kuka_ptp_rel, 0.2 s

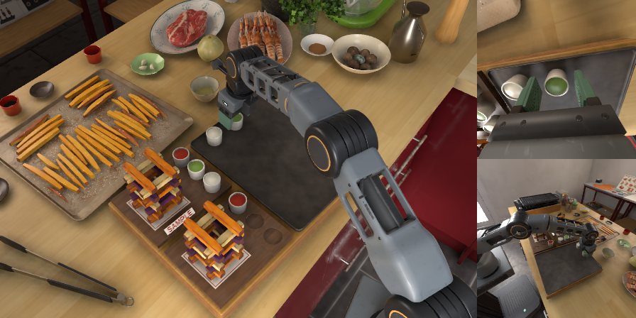R joints 32 58 49 4 64 -19, 618 -329 86, 17 -3 -98, -24 -97 -1, 58. Torso joints 535. Camera 196 384 930, 31 -54 -78, -87 -49 -1

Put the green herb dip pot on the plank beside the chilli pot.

PTP_REL {A1 0.00, A2 0.34, A3 0.16, A4 0.02, A5 -0.49, A6 -0.04}
